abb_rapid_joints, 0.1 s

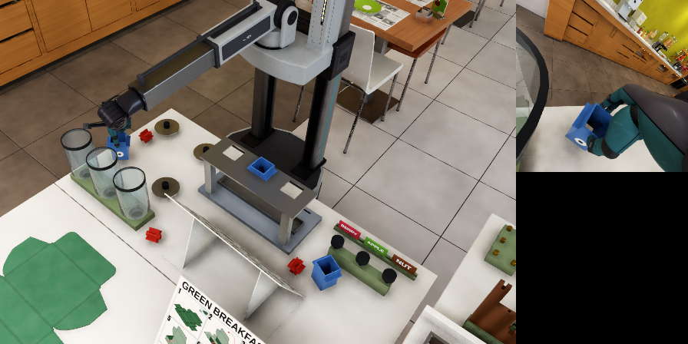R joints 2 84 291 -30 -107 125, 756 -127 876, 0 0 -100, -65 -76 0, 51, tips 16 15 122, 23 82 124, 6 80 123, -8 28 67, -17 31 57. Torso joints 654. Base. Camera 1446 1004 2067, -55 -40 -73, -64 77 6
MoveAbsJ [2.5,84.2,291.0,-29.8,-106.5,125.1], vmax, fine, tool0;
g_MoveTo 51.3;
Set_thumb [16.0,14.9,121.9];
Set_index [23.1,82.2,123.5];
Set_middle [5.7,80.2,123.1];
Set_ring [-8.2,28.2,66.9];
Set_little [-16.7,30.6,57.4];
Set_torso [654.4];
Set_base [0.0,0.0,0.0];

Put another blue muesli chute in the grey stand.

MoveAbsJ [1.2,86.3,274.3,-31.8,-106.3,120.0], vmax, fine, tool0;
g_MoveTo 36.3;
Set_thumb [15.9,33.7,117.8];
Set_index [22.8,77.8,123.6];
Set_middle [5.5,65.5,120.0];
Set_ring [-8.3,28.3,64.9];
Set_little [-16.4,30.6,57.8];
Set_base [0.0,-0.2,0.0];
